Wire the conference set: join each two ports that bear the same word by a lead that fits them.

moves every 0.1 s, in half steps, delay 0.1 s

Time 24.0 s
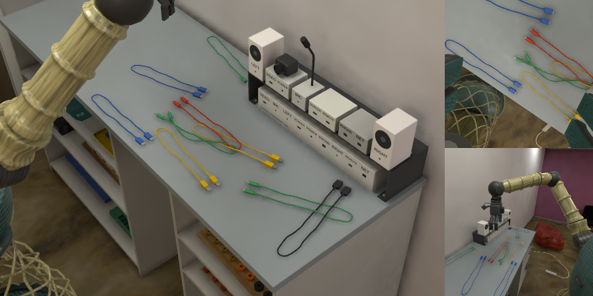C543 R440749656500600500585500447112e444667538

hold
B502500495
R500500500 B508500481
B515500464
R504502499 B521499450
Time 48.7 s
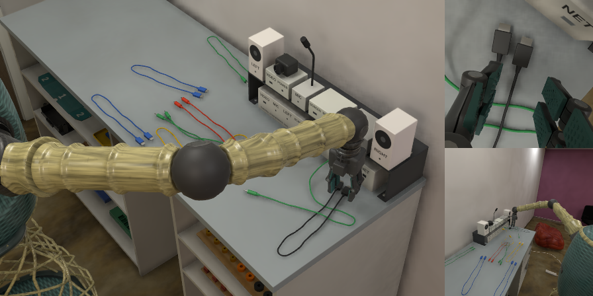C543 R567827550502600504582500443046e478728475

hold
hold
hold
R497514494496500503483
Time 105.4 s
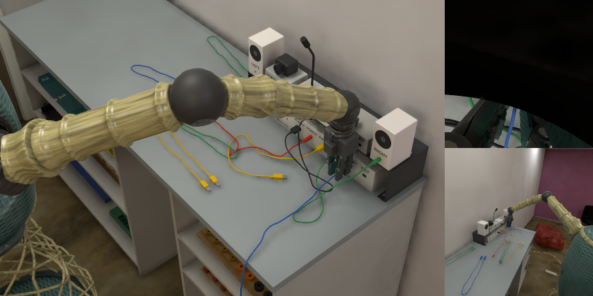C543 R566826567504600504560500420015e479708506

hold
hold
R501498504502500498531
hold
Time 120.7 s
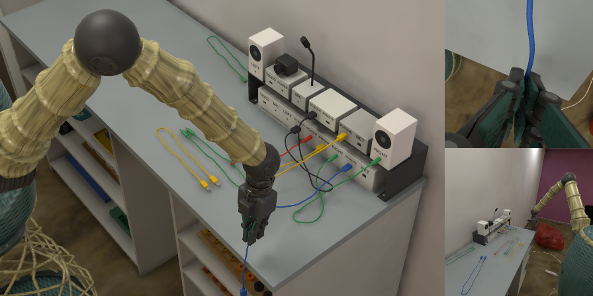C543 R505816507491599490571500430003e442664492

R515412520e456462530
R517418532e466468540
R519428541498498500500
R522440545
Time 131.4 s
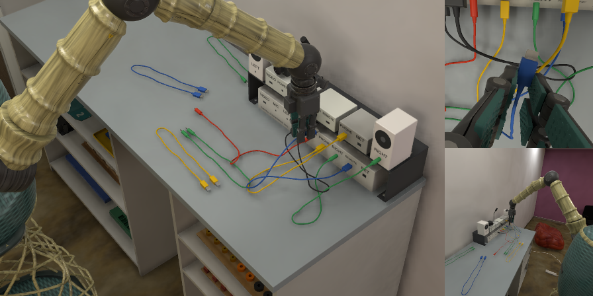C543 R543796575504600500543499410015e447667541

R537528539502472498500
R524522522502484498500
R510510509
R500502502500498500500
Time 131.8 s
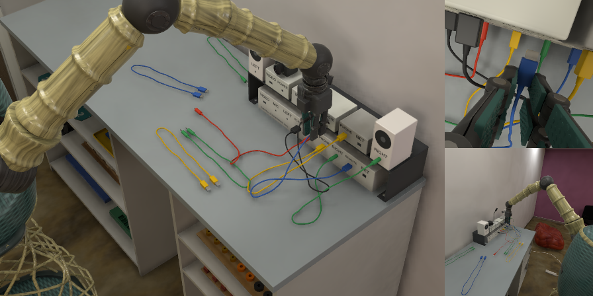C543 R550802582504600502559499420015e456675542

hold
R498500500
hold
R497500507
R496502513
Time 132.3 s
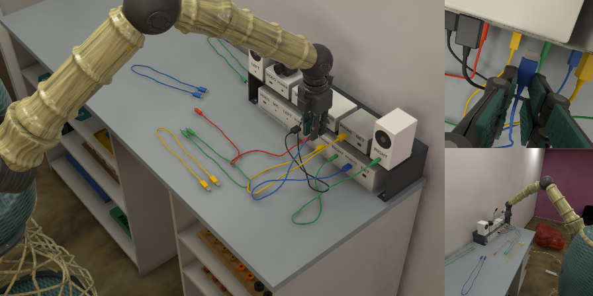C543 R550802582504600502560499420015e456676542

R498502514498500500500
R500502512
R502500510
R505498505
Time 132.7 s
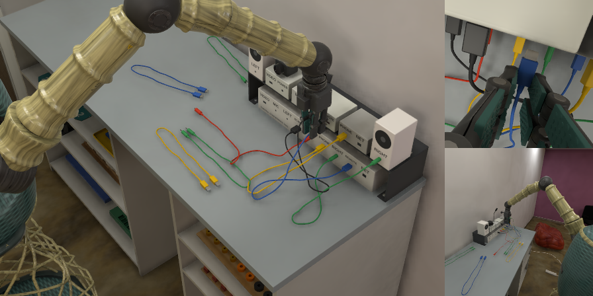C543 R550803585504600501560498420015e456677544

R507498507
R507500507
R505500505
hold
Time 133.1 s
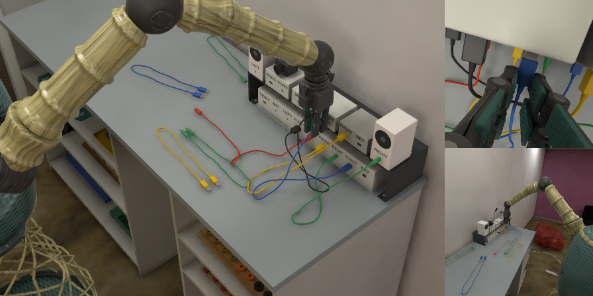C543 R551803586503600501560498420015e457678545

hold
R505498505
R510498511
R514498512
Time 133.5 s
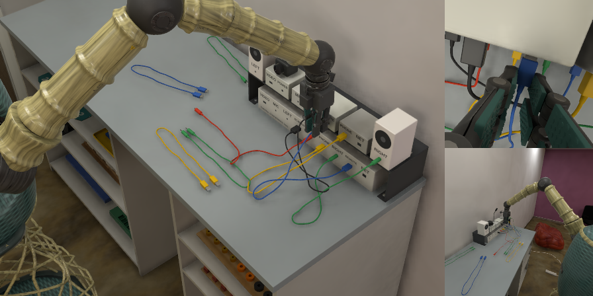C543 R552803586503600501560499420015e458679545

R516498514
hold
R510500509501500496500
R505500505
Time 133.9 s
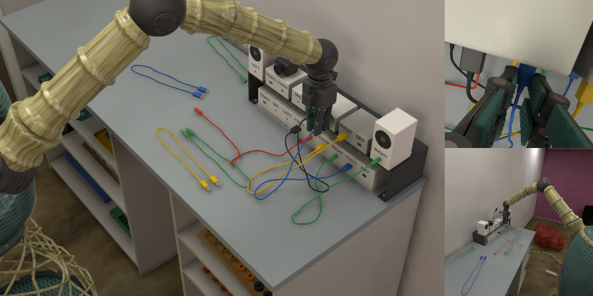C543 R553803587502600500560499420015e459680547

R500500502
hold
hold
R501498504502500500531
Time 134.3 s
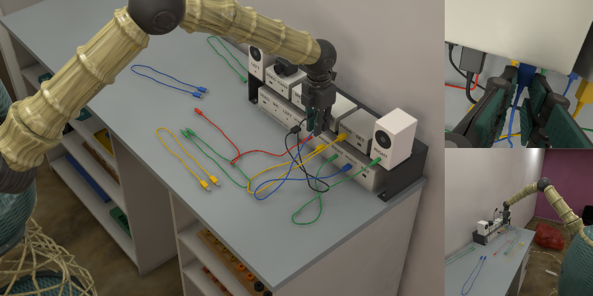C543 R553803587504600500560498420015e458679546

hold
hold
hold
R498496498
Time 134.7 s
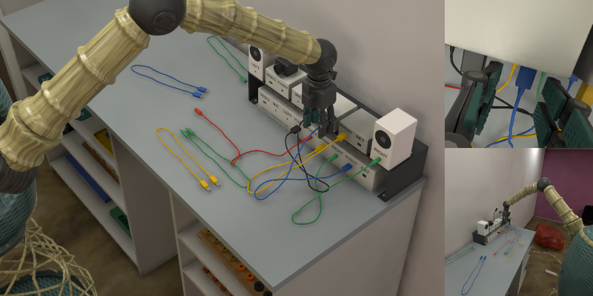C543 R553803588504600501560498420046e458679546

R491484493
R480470491500502500500
R452462490500514500500
R421460491500528500500
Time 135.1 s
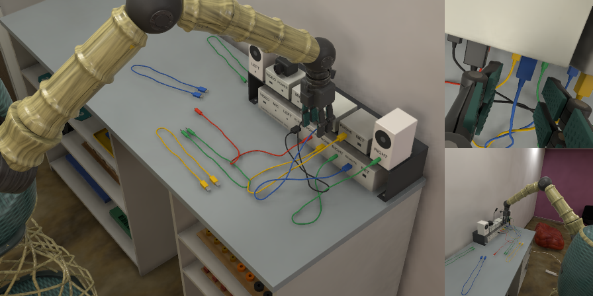C543 R551800587504600501559499420046e456676545

R395472491500546500500
R383488491500562500500
R378498488500570500500
R378500488500574502500
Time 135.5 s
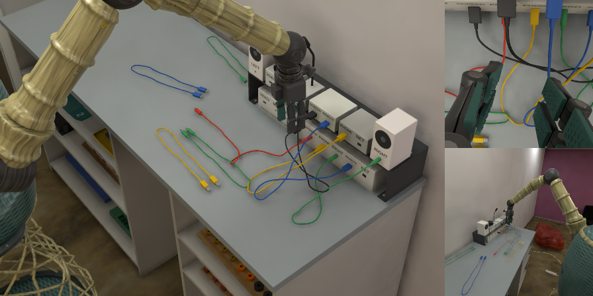C543 R531794585505600500530499405046e440662549

R376500488500574502500
R376502488500574502500
R376502488500574502500
R379506490500574502500
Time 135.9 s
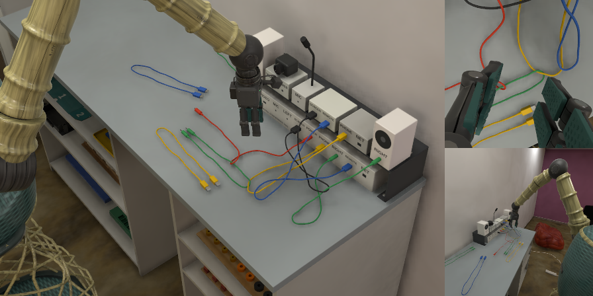C543 R504794582505600499476500403046e418652562

R385524491500572500500
R395548491500566500500
R426580494500552502500
R459604497500536502500
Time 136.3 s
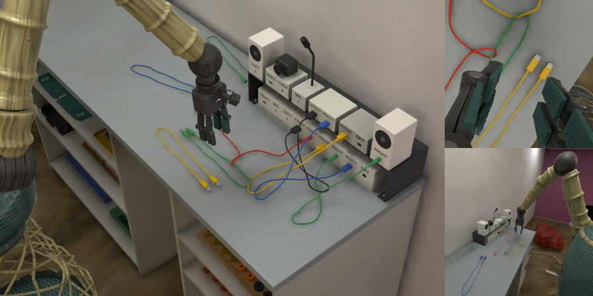C543 R479800580504600497430501429046e399650575

R484608499500522502500
R494596499500514502500
R498568498500508500500
R498542500
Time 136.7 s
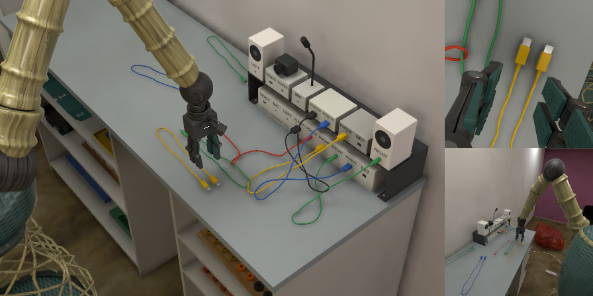C543 R474822580502600496417500445046e412659582

R500518502
R500504500500500500500
hold
hold
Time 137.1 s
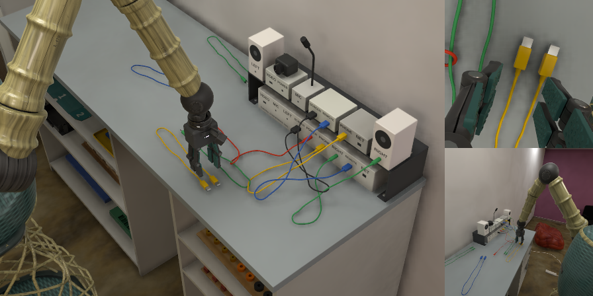C543 R474827580503600496416500446046e417662583

hold
hold
R500500500
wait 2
R498514511504502501477
R497530519507502505500
R498536514507500505500
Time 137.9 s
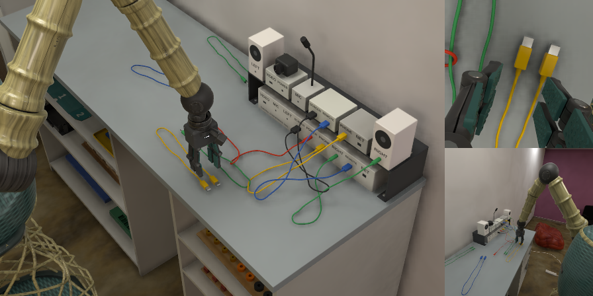C543 R474828580502600497416500446046e418663582

R499532506
R501522496
R508512489500500498500
R508504487495500497500
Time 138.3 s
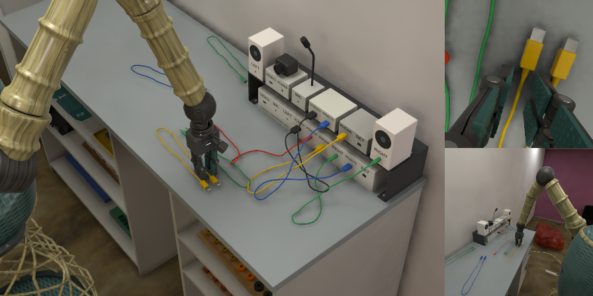C543 R474835582500600500416500446023e427666580

R506504489493500495500
R503504495493500495500
hold
hold
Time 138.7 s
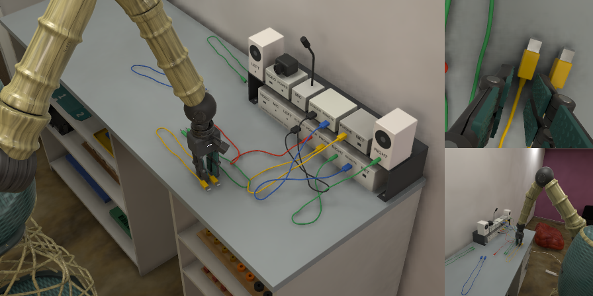C543 R475835580502600497416500446023e425667583

R501506496500500500477
hold
hold
hold
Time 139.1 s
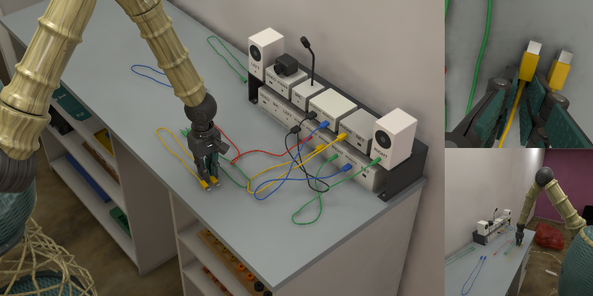C543 R475835580502600497415500447013e425667583

hold
hold
R502486500498498498500
R507466495498494498500
R523444480498478498500
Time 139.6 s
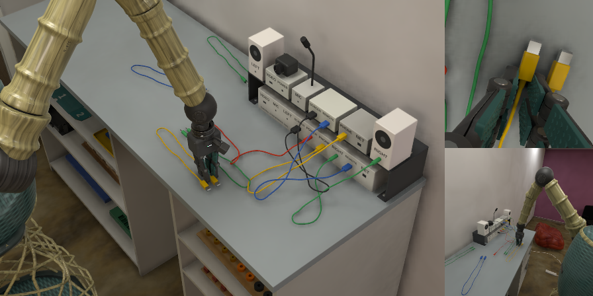C543 R475835580502600496416500446013e424667583

R544430462498458500500
R562426447498444502500
R576426443498438500500
R585430450498436498500
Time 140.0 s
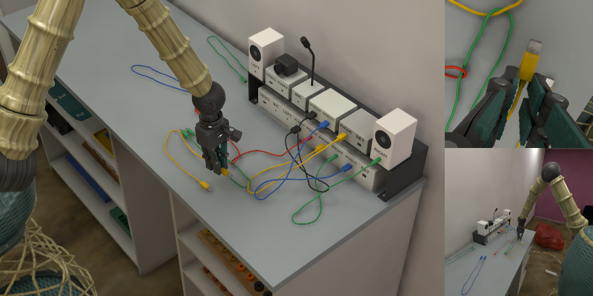C543 R484821572503600496434499425013e421659573

R594436458496438499500
R606448468496442499500
R614460479498444498500
R620470488497448496500
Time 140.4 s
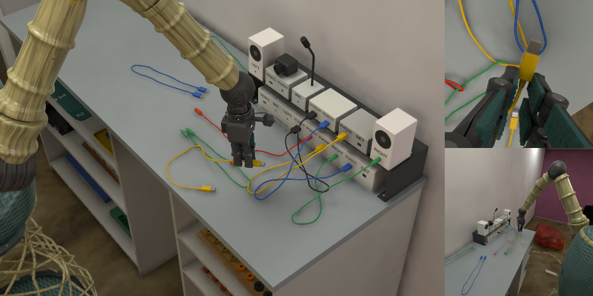C543 R504807563505600497475498403013e427655554

R620474492497452496500
R619476497497452496500
R621476498499452496500
R621478496500452498500
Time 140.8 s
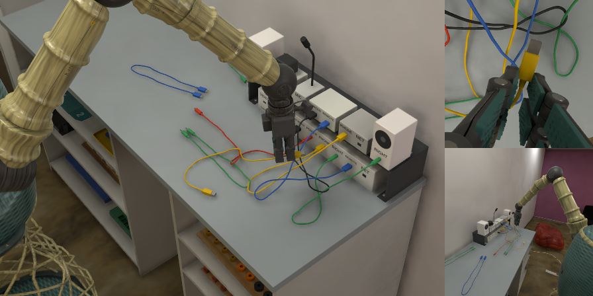C543 R531801560507600497514496401013e440661542

R619482497500452498500
R609504498501456496500
R593530499501462496500
R559564500499474496500
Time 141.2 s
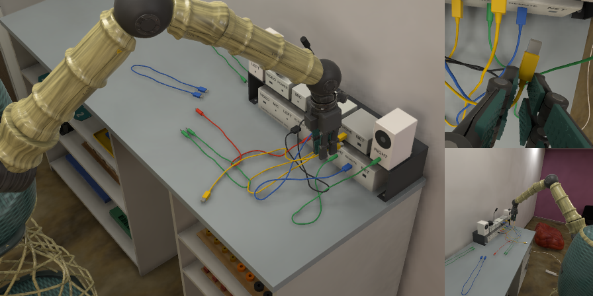C543 R556798558508600500547496412013e455673531

R525588502500488498500
R508594501502494498500
R507584495502496498500
R515564481
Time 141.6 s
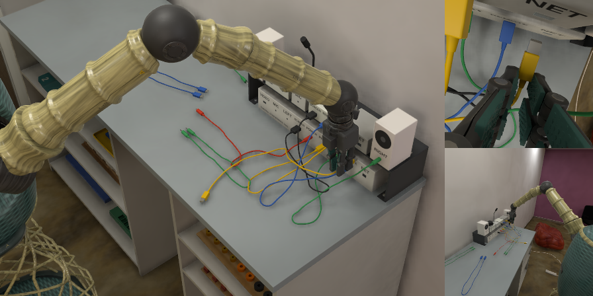C543 R565815557509600501559495419013e466686529

R520544474
R518528473
R515518477
R508508489
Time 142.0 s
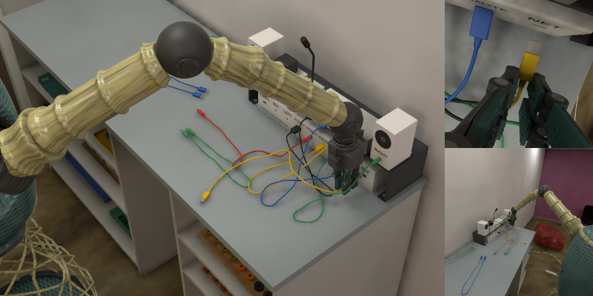C543 R569826552509600501559495420013e472694527

R502504498
hold
hold
hold
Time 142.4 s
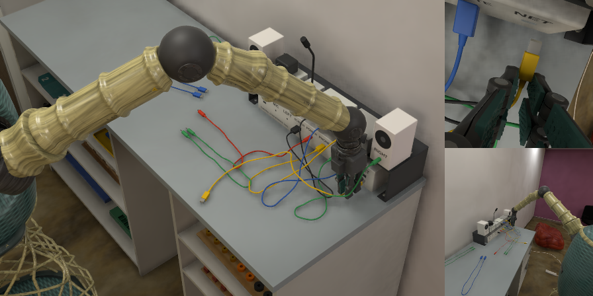C543 R571827551510600501559495420013e473695526

hold
R497498507500498500500
R494498513
R496498515
R498498512
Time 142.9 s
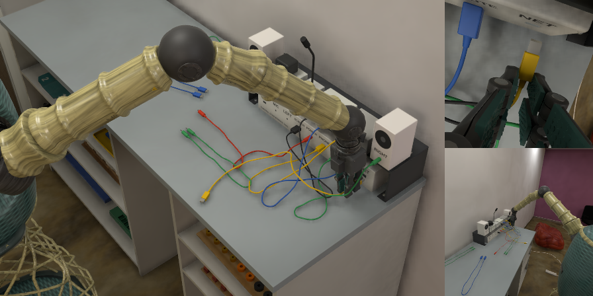C543 R570827552509600501560495420013e473695527

R501500508500498500500
R505500505
R509498507
R510498509
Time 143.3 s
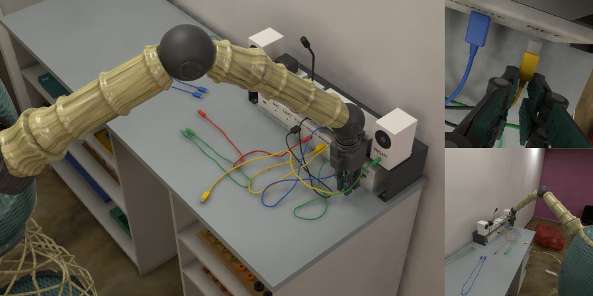C543 R571827554509600501561495421013e473696528

R505498507
hold
hold
hold
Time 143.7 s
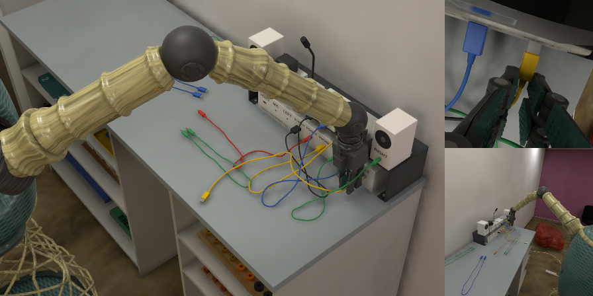C543 R572827555509600501561495421013e474697529

hold
R505496507
R512496512
R519496515
R523496518
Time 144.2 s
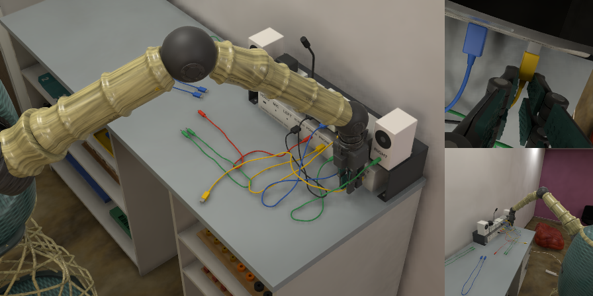C543 R572827555508600501561496421013e474698529

R523498518
R517500515
R508498509
R501498504
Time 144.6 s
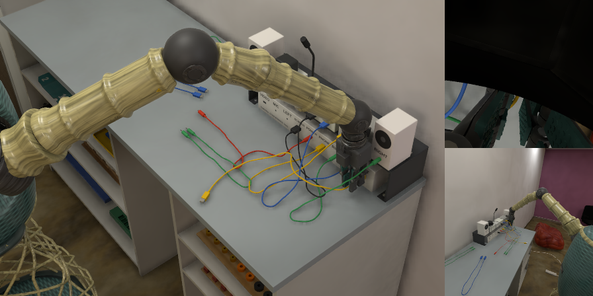C543 R574827557508600501560496420013e475700531

R500498500
hold
hold
R494498499498500500510
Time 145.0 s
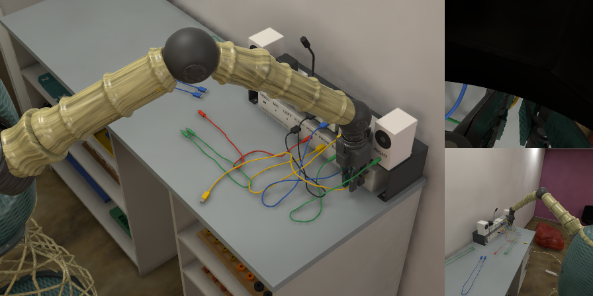C543 R574827557508600501560496420013e475699530

R489498494496500501504
R484500490496500503500
R484498490496500503500
hold
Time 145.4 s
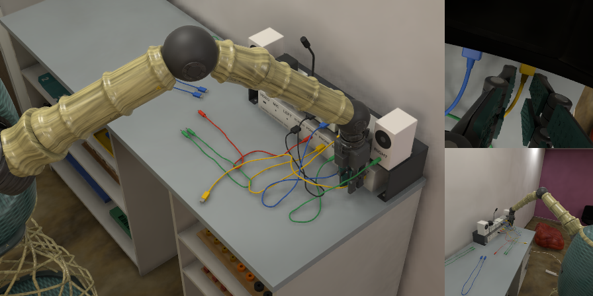C543 R573827556507600499560495420017e474698531

hold
hold
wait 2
R498498500500500500492
hold
